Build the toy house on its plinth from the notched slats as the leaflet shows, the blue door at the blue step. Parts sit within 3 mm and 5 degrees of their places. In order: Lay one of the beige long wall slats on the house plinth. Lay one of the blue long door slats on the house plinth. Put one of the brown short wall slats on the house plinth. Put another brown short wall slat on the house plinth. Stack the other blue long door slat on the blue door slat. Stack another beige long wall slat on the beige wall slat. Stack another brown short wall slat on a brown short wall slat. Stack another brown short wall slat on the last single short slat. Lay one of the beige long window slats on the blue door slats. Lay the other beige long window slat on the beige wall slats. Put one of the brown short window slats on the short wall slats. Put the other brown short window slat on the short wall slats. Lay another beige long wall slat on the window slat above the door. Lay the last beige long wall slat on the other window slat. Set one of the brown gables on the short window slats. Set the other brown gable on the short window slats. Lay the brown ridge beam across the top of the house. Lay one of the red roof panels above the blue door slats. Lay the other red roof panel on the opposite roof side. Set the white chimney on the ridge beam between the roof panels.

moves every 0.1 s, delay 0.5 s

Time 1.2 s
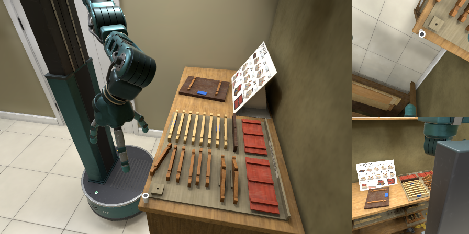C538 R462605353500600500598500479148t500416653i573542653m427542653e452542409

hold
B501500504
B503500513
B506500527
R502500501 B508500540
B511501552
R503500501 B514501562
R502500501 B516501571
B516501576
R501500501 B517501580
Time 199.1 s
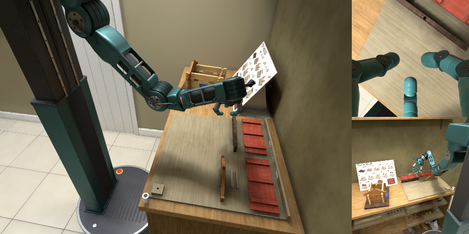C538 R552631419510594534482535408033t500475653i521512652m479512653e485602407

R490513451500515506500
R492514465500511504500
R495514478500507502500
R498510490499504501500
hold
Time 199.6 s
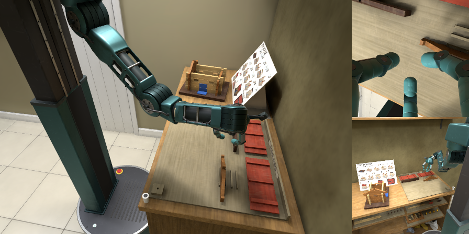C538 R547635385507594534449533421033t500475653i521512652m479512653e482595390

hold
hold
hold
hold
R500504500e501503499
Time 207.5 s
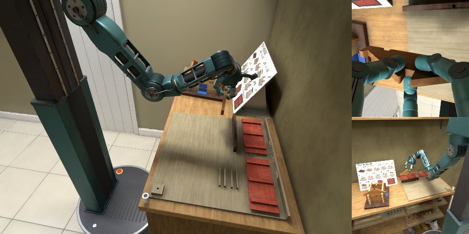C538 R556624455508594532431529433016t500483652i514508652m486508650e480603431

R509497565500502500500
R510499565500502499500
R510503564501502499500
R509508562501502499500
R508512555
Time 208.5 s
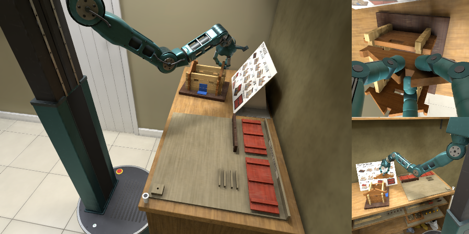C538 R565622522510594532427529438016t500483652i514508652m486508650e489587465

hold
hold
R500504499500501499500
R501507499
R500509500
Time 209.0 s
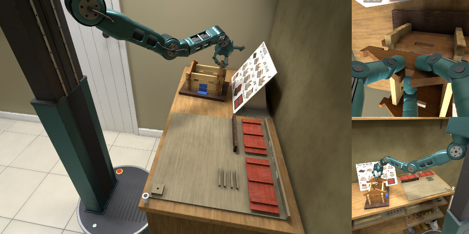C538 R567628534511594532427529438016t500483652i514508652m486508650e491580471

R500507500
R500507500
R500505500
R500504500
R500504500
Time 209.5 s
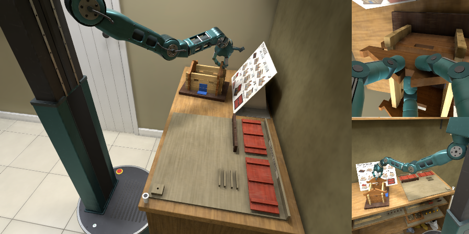C538 R567630534512594532427530439016t500483652i514508652m486508650e490581470

R500503500
hold
hold
hold
hold
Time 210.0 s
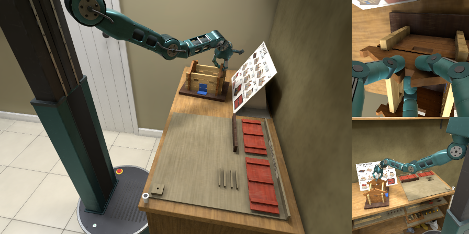C538 R567634534512594532427530439016t500483652i514508652m486508650e491581471

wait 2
Rt500499500i501501500m504498498
Rt500501500i500500501m501500500
Rt500499500i501500500m499500500
Rt500498500i501501500m499501500
R500501500t500497500i502501500m498501500
Rt500497500i503502500m498501500
R500500500t500497500i504502500m497502500
Rm499501500
Rt500498500i503502500
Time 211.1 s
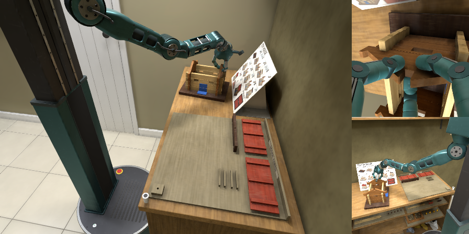C538 R567634534512594532427530439019t500482652i515509652m484509651e491581471

R500497500t500498500m499501501
R500487500m498501501
R501476498m498501501
R501465490498500500500
R501462479495499501500m499501501
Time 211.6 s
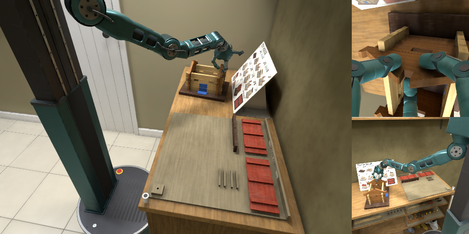C538 R567634534512594532427530439027t500478652i519511652m482511651e490581471

R501469460492498502500
R502479444489498503500
R502487435487498504500
R502490434487498504500
R501492434487497504500
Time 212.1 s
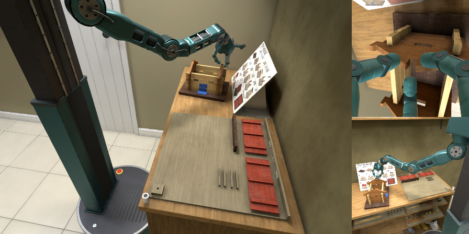C538 R567622530512595529427528438030t500476652i520512652m480512652e491581469

R501493434486497504500
R501492434486497505500
R502492434486497505500
R502492434486497505500
R502493434486497505500
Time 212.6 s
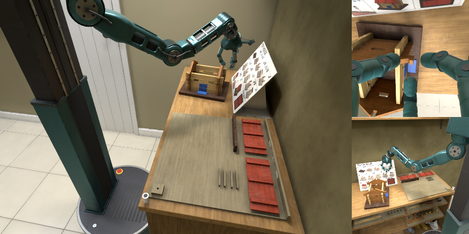C538 R568614499506599510428511431031t500476652i520512652m479512653e494583459

R502494435487497505500
R501495436487497504500
R501499443488498504500
R501503452490498504500
R501507466493499503500
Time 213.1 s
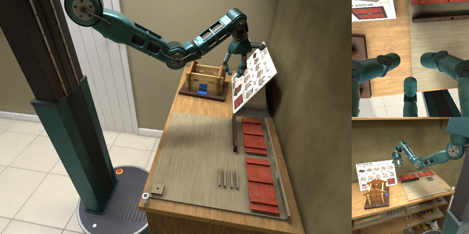C538 R569610464499599486432489427031t500476652i520512652m479512653e499581448

R500508479495499501500
R500506491
hold
hold
hold
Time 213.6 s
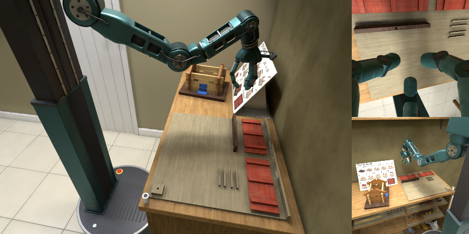C538 R569610437493595468436472429031t500476652i520512652m479512653e502579438

hold
hold
hold
R500499501
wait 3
R500501500
R500504500e501503500
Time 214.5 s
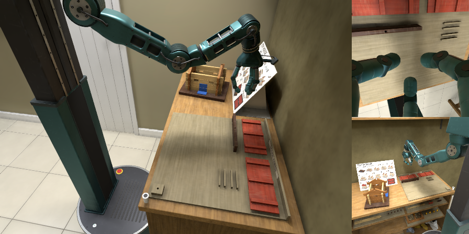C538 R569612434494594466437470429031t500476652i520512652m479512653e502579438

R500509500e501508500
R500515500e501515500
R500520500e500520500
R500526500e499523500
R500525500e499522500
R500523499e500521500
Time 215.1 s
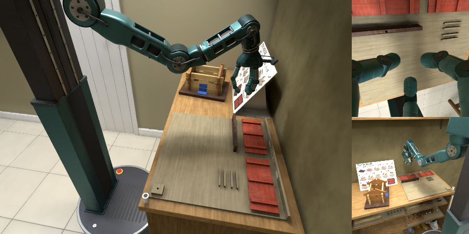C538 R569613435494594466437470429031t500476652i520512652m479512653e502581438

R500521499e501520500
R500520500e501520500
R500520500e501520500
R500520500e501520500
R500519500e501520500
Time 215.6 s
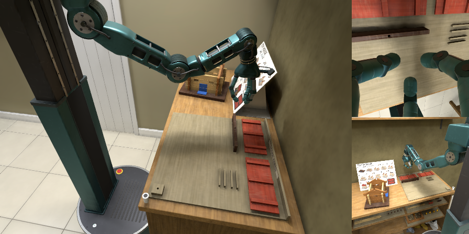C538 R569625435494594466437470429031t500476652i520512652m479512653e501592438

R500520500e501521500
R500522500e500522500
R500522500e500521500
R500520500e500520500
R500520500e501520500
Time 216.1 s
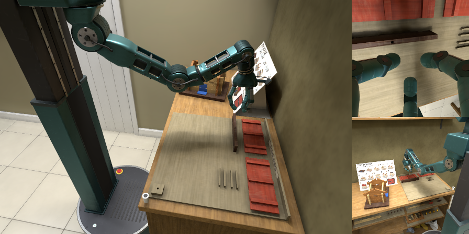C538 R569636435494594466437470429031t500476652i520512652m479512653e501602438

R499520500e501521500
R500521500e500521500
R500520500e500520500
R500518500e501519500
R500512500e502516500
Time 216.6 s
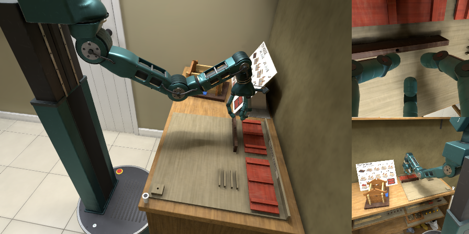C538 R569647435494594466437470429031t500476652i520512652m479512653e501613438

R500505500
hold
hold
hold
hold
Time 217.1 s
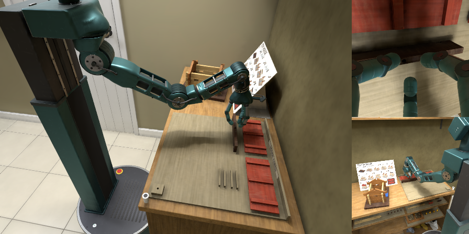C538 R569656435494594466437470429031t500476652i520512652m479512653e501623438

R500508500
R500515501501501500500
R500518501
R500515500
R500511500
R499508500
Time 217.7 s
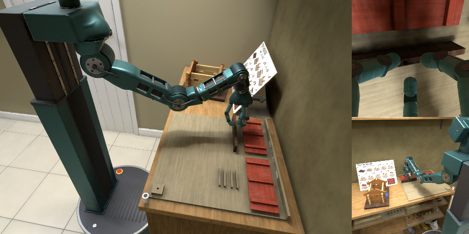C538 R569656435494594466436470429031t500476652i520512652m479512653e501624438

hold
hold
hold
Rt500506501i496498501m504498501
Rm508495497
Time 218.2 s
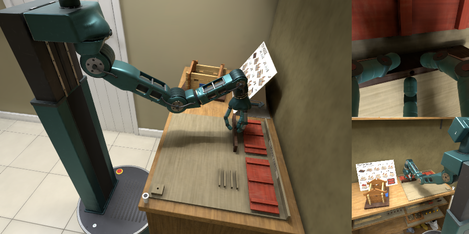C538 R569664435493594467436471429031t500476652i520512652m479512653e500627438

Ri496497500
Rm508495496
Rt500501499m508496496
Rt500502498i497498499
Ri496497498m507496496
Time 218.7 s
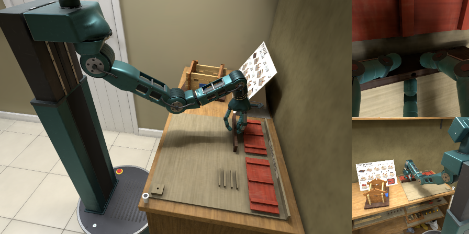C538 R569664435493594467436471429024t500481653i518511653m482510653e500627438

Rt500503498i494497498
Ri494496497
Rt500504499i493496497
hold
hold
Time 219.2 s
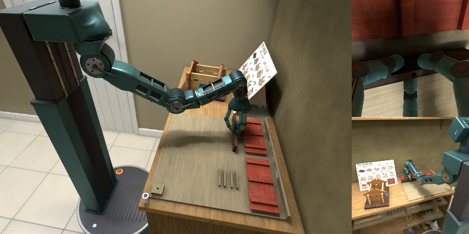C538 R569664435493594467436471429019t500482652i517510653m487508650e500627438

R500496500
R500492500
R500486500
R500482500
R500480500
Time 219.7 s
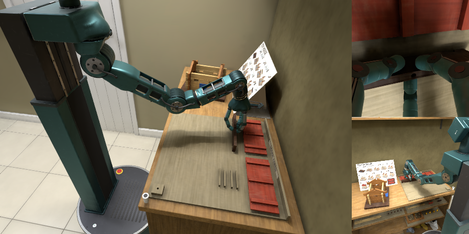C538 R569664435493594467436471429016t500483652i514508652m486508650e500627438

R500483500
R500490500
hold
hold
hold
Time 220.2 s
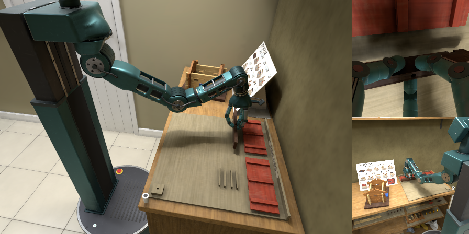C538 R569657435494594467436471429016t500483652i514508652m486508650e501624438

R502490504500498500500
R504478510500496500500
R508466519501493500500
R510460526502491501500
R512453532503488501500
R513451537504486501500
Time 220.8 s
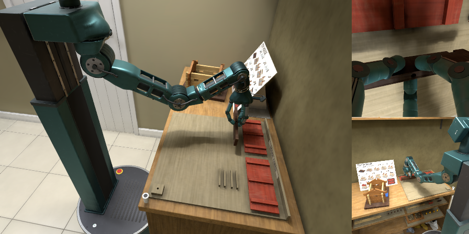C538 R569655435493594467436471429016t500483652i514508652m486508650e502623438

R513454544504484500500
R511460549503483500500
R509467554503481500500
R507472559503479499500
R502475560504479497500
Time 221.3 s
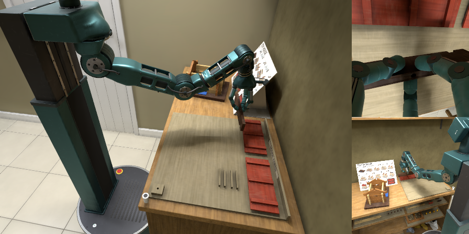C538 R574635447498595469448472419016t500483652i514508652m486508650e510605444

R497476561504479495500
R491482561504478494500
R486489562503477494500
R481496562502477495500
R476498560500477496500
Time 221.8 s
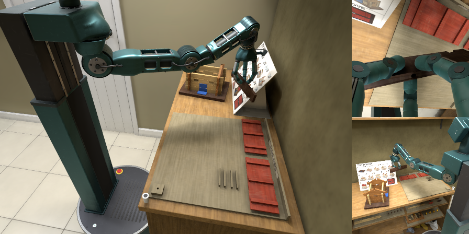C538 R579617475507597475478477405016t500483652i514508652m486508650e511580457

R470498558499477497500
R466499556498478498500
R462503553497478499500
R460508549496478500500
R463513541496481500500
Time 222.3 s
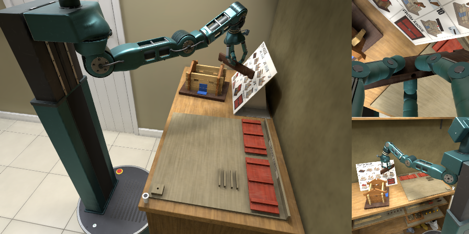C538 R573611507524596486515482403016t500483652i514508652m486508650e505576472

R468515532496485500500
R477516521497489500500
R485514513499493500500
R493508505
R497503501500499500500
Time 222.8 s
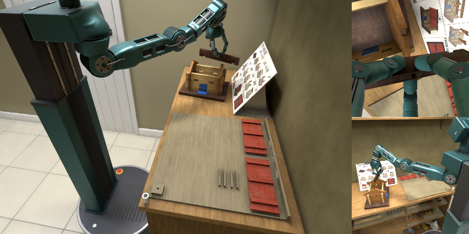C538 R554613534531595492551476417016t500483652i514508652m486508650e496577487

hold
hold
hold
hold
R500504500
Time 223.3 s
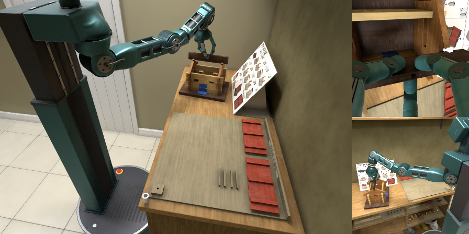C538 R545619543533594493562473426016t500483652i514508652m486508650e492583491

R500507500501500499500
R500509500
R500508500
R500508500
R500507500
R500506500
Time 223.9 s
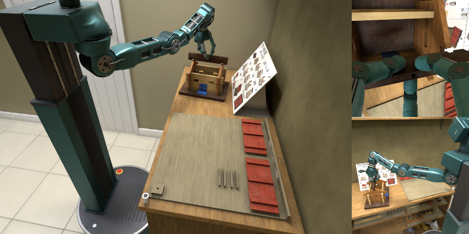C538 R545621542533594494562473426016t500483652i514508652m486508650e492585491

R500506500
R500506500
R500505500
hold
hold
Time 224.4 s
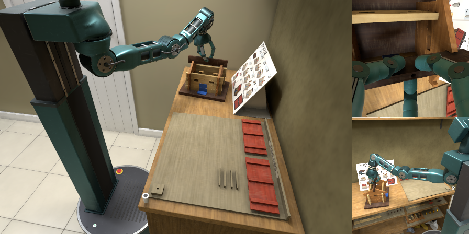C538 R545625543534594494562473426016t500483652i514508652m486508650e491589491

hold
Rt500499500i501501500m504498498
R500500500t500501500i499500500m501500500
Rt500499500i501500500m499500500
Rt500498500i501501500m499501500
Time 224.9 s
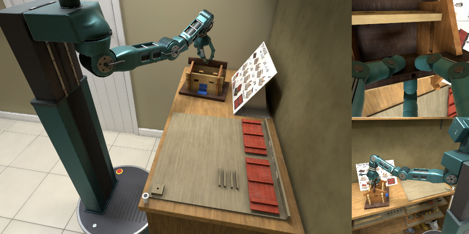C538 R545627543534594494562473426016t500483652i514508652m486508650e491590491

Rt500497500i502501500m498501500
Rt500497500i503502500m498501500
Rt500496500i504502500m497502500
Rm499501500
R500499500i503502500m499501501
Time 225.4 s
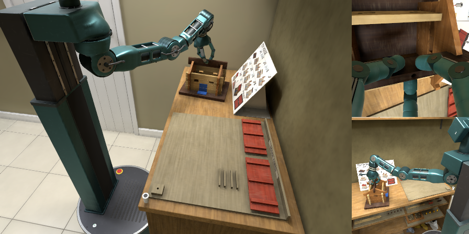C538 R545627543534594494562473426020t500482652i515509652m484509651e491590491

R500490500t500498500m499501501
R500479501i502501500m498501501
R500472501
R500474500
R500483499m499501501
hold
